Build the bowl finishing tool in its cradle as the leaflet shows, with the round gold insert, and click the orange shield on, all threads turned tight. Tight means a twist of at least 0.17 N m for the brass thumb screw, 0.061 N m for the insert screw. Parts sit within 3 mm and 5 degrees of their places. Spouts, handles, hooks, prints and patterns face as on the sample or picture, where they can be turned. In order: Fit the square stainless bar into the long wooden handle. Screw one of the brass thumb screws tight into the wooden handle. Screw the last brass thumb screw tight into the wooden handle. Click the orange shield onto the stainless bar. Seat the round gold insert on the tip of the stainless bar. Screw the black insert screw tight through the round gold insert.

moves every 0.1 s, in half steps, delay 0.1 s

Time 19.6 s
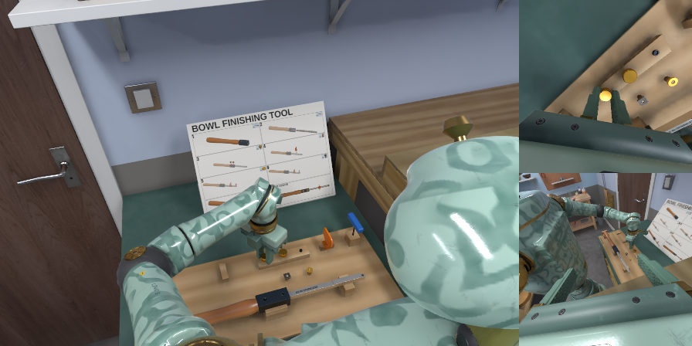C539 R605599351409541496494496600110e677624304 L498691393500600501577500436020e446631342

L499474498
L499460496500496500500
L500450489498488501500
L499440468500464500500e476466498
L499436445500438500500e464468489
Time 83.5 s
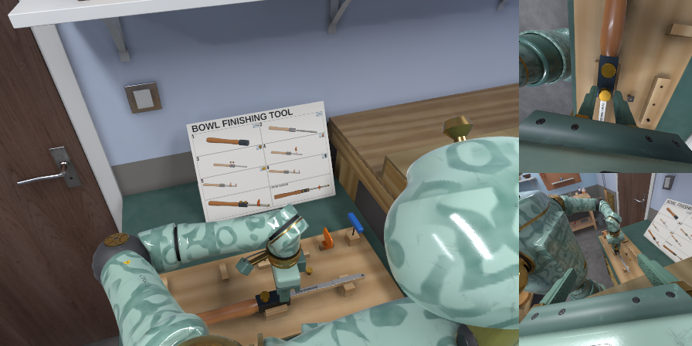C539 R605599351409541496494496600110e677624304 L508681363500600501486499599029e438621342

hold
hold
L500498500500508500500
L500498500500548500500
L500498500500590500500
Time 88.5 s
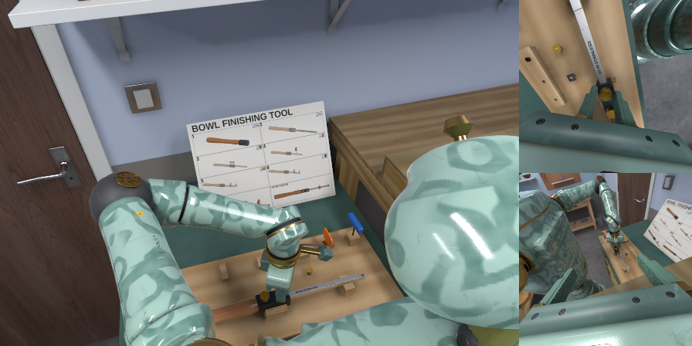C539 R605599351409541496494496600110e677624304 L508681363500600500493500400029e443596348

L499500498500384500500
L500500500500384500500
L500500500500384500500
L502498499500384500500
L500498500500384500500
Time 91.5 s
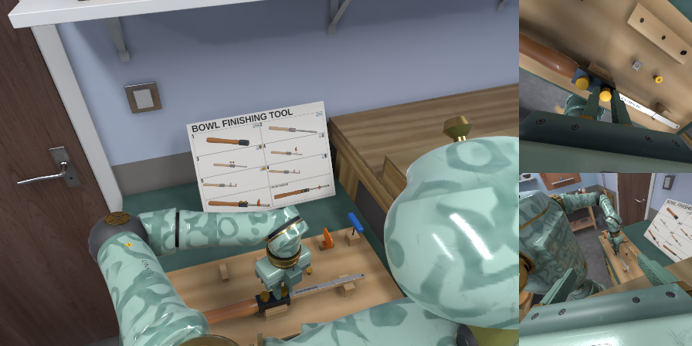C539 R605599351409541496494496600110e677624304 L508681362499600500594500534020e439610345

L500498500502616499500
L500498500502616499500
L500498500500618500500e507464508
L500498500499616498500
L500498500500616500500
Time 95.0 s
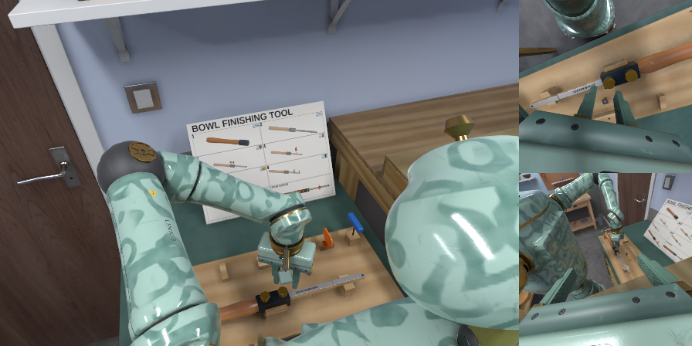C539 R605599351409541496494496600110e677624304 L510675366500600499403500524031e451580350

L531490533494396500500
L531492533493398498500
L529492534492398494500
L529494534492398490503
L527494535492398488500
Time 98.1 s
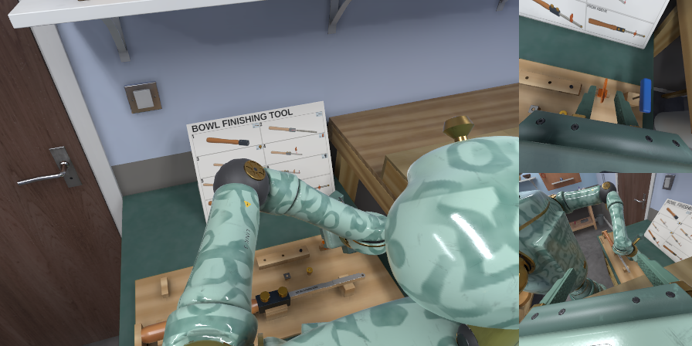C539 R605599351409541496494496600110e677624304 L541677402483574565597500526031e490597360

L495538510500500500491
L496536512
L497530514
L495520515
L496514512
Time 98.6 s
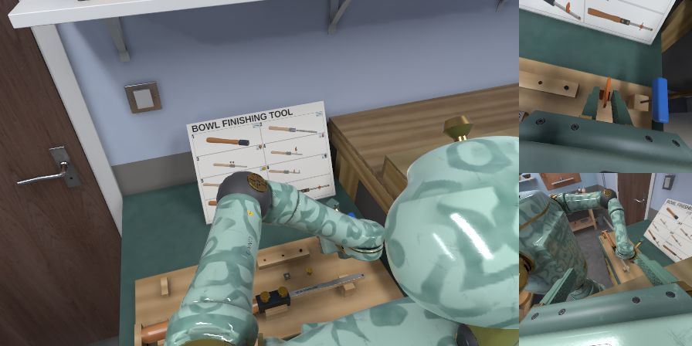C539 R605599351409541496494496600110e677624304 L540686405483574565597500526022e491604359

L498508507
L498504501500500500497
hold
L499498498500500500481
hold
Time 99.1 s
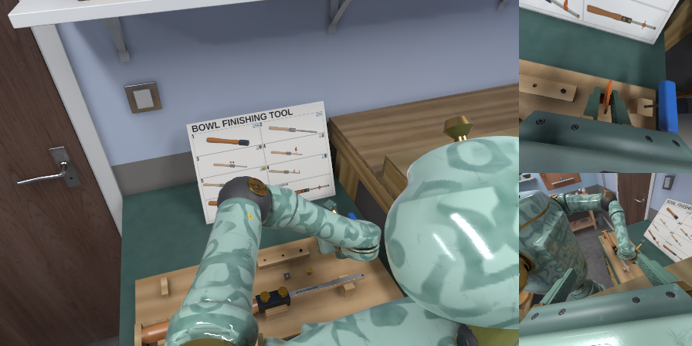C539 R605599351409541496494496600110e677624304 L540688407483574565597500526019e490606359

hold
hold
L500486500
L499472498
L498458488
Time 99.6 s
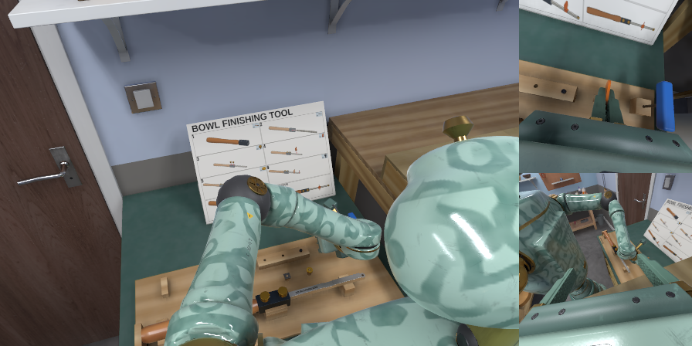C539 R605599351409541496494496600110e677624304 L540686407483574565597500526003e490605359

L495452474
L491452446
L488458419501500502500
L485466399
L483478393
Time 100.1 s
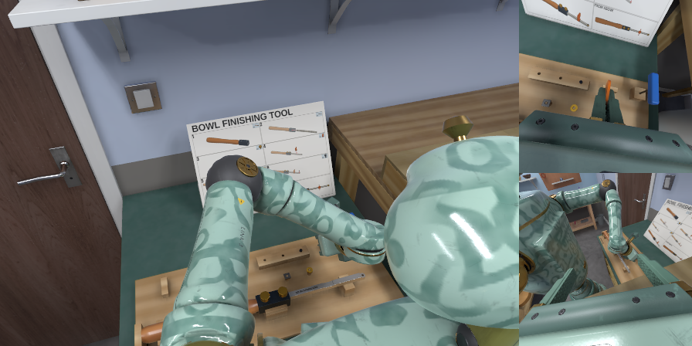C539 R605599351409541496494496600110e677624304 L538675394483574566597500525003e487595360

L484492397e518472496
L486504407e534472494
L490516438e538484495
L495522468e523506498
L499516490
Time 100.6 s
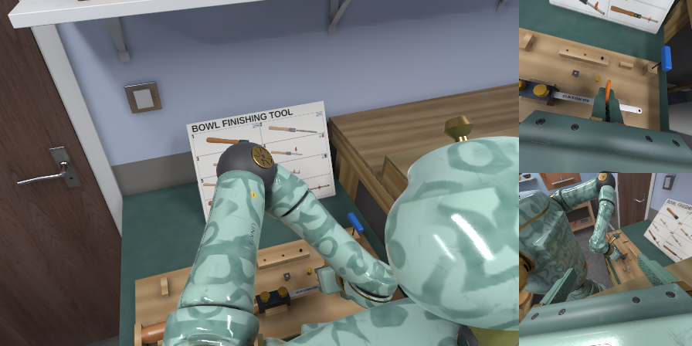C539 R605599351409541496494496600110e677624304 L534675372483574565597500525003e492587358

L499506496
hold
hold
hold
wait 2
L501506502
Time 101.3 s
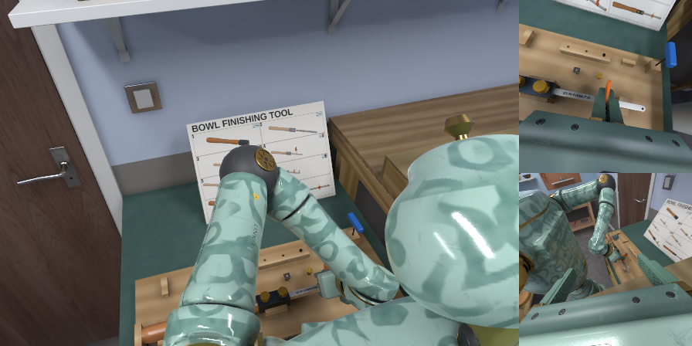C539 R605599351409541496494496600110e677624304 L534677372483574565597500526003e493589359

L503510501
L503512501
L502512499
L502512499
L499512498
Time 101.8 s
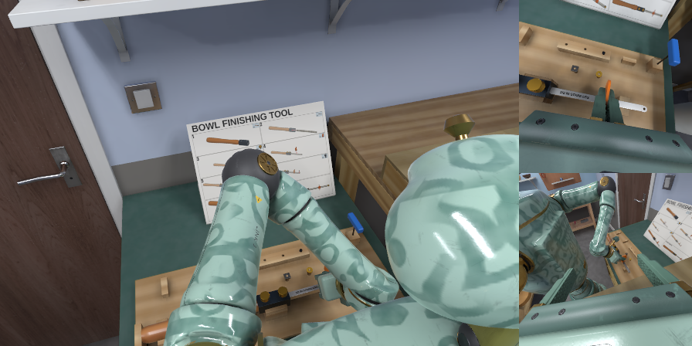C539 R605599351409541496494496600110e677624304 L535680372483574565597500526003e494592359

L500512500
L500510500
L500506500
hold
hold
L498510501
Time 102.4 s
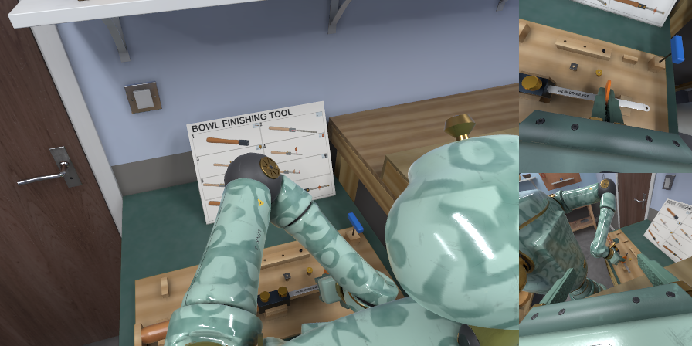C539 R605599351409541496494496600110e677624304 L535681372482574565597500526003e495593359

L498516501
L498524501500500500500
L498528501
hold
hold
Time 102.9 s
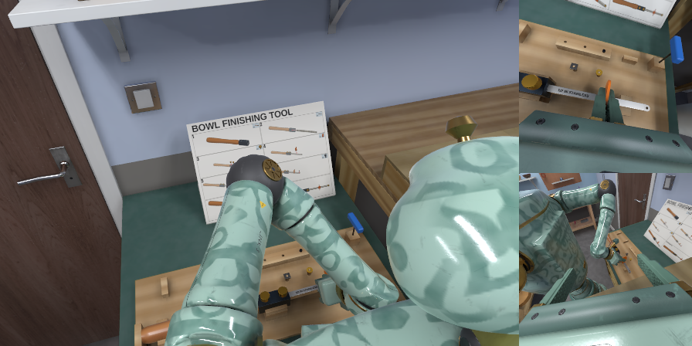C539 R605599350409541496494496600110e677624304 L535682372482572567597500526003e496594359

L499524503
L497518503
L497510503
L496504501
L498498501
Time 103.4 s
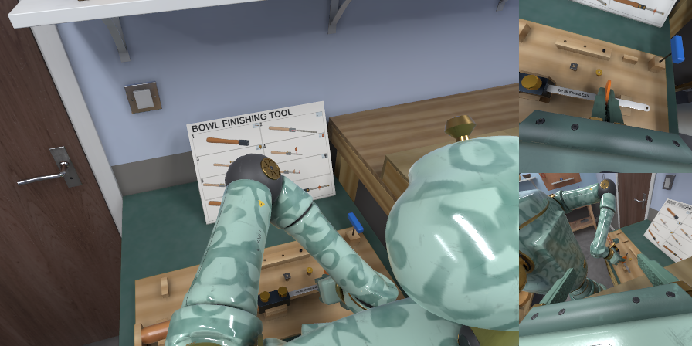C539 R605599351409541496494496600110e677624304 L535682372483573566597500526003e495593359

L498492501
hold
hold
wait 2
L497500499
L497502499
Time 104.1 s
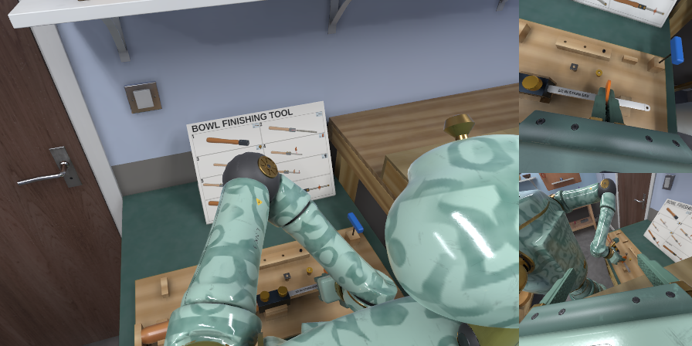C539 R605599351409541496494496600110e677624304 L535681372483574565597499526003e494593359

L497502497501500502519
hold
hold
hold
hold
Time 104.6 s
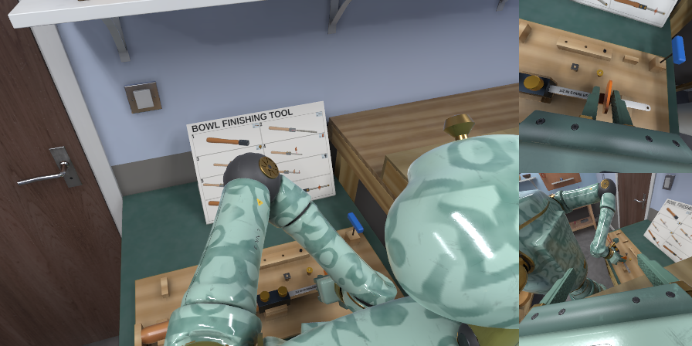C539 R605599351409541496494496600110e677624304 L534681372482573565597500526022e494593359

hold
L500486500
L500470500
L500452500500502500500
L498442501500508500500
L493446509496534499500
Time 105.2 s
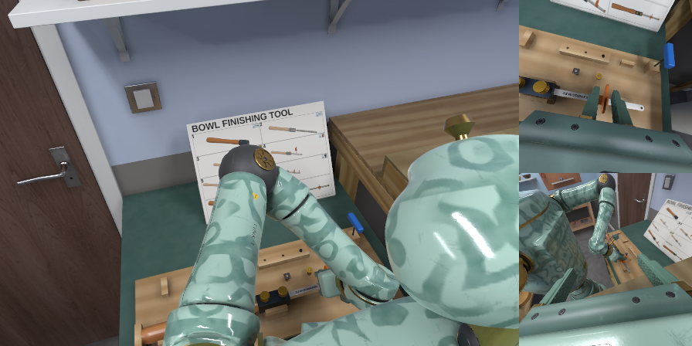C539 R605599351409541496494496600110e677624304 L534674372483574566597500525022e493589359

L490460519492564501508e401448491
L485480524490586501500e367460484
L485494524488596502507
L485504522487600505500e340514464
L485508522489598506500e360532459
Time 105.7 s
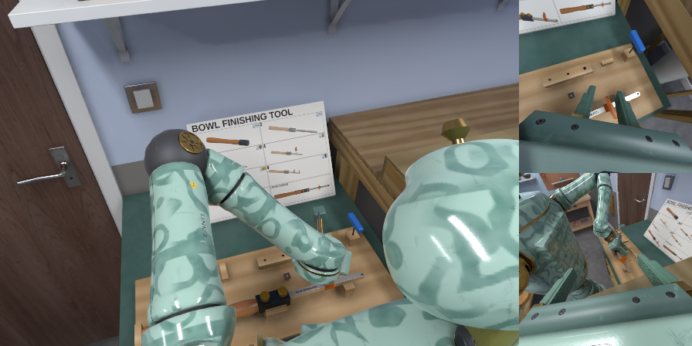C539 R605599351409541496494496600110e677624304 L532668377523579557592502461036e467578355

L486510520491584505500e406526468
L491510516493568505500e468492482
L494512513495558504500e522452496
L495510510495552504500e561426504
L495508510497538503500e566440506
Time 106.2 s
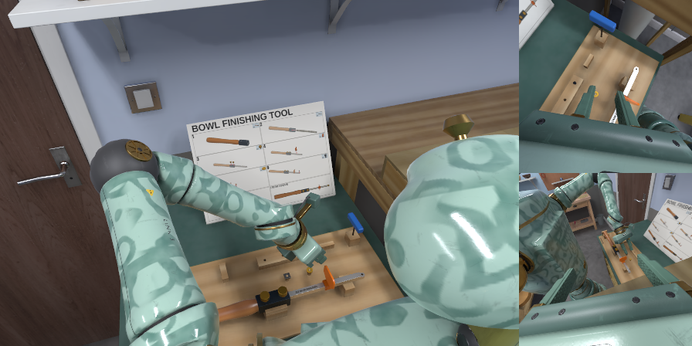C539 R605599351409541496494496600110e677624304 L528671381547584527548501412036e450578349

L496504512501526502500e534478505
L498510507501522502500e491522505
L497512503498522501500
L495512504499522503500
Re500500500 L494512502499522503500e461558499
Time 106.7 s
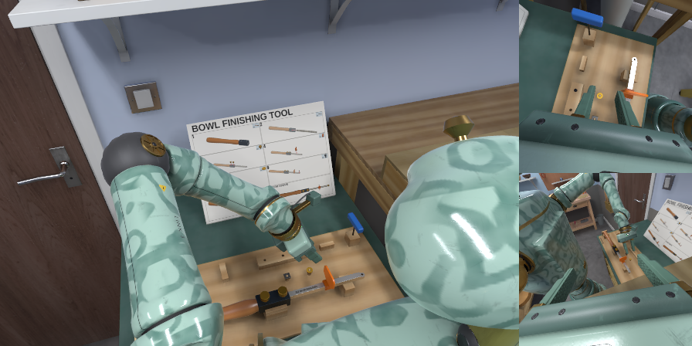C539 R605599351409541496494496600110e677624304 L527673384550586514526501403036e454576350

L497512503499524503500e472554499
L497528503499518503500e484554504
L496550501500510500500e501546508
L497556499500504500500e508542510
L501542502
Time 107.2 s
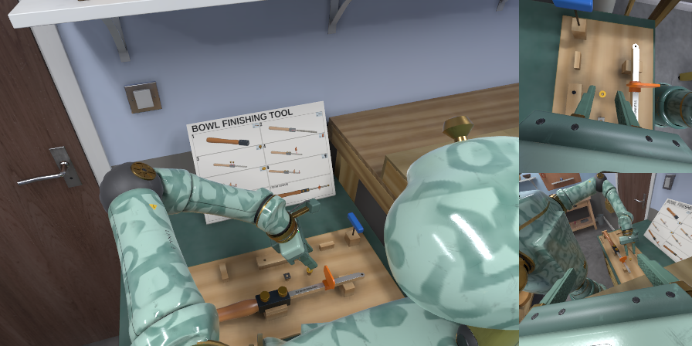C539 R605599351409541496494496600110e677624304 L527682384550587506511501401036e449590351

L500524500
L500508500
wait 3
L499500498
hold
hold
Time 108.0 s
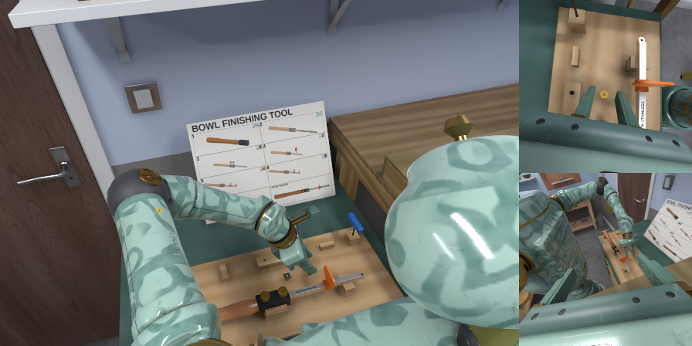C539 R605599351409541496494496600110e677624304 L527686385550587506511501401036e450594352

L502508499500500500497
L502518499
L502524499
L502526499500498500497
L501524497
L499518498501500502497
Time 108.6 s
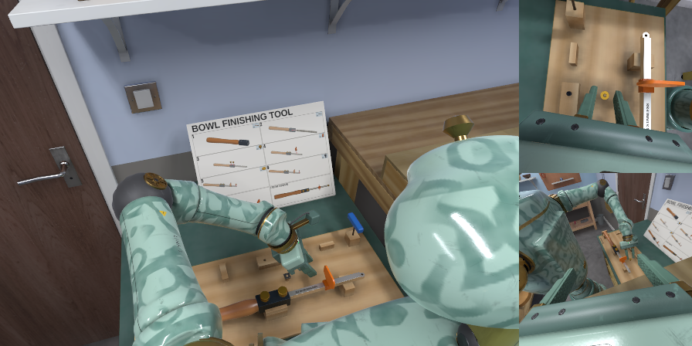C539 R605599351409541496494496600110e677624304 L527691385550587506511501401030e451597353

hold
L500502500500500500500
L500500500
L500500500500500500497
hold
